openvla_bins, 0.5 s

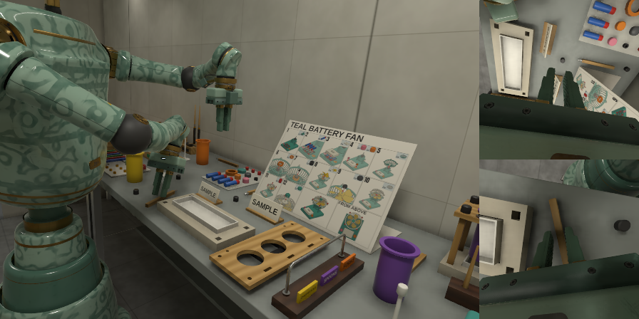R -253 104 940, -22 97 -9, -91 -17 37, 20. L -53 -103 947, -7 96 26, 73 -13 67, 15. Base. Camera 395, 7 -96 -26

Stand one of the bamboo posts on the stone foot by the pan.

128 136 130 128 128 128 47 128 128 128 128 128 128 35 128 128 128
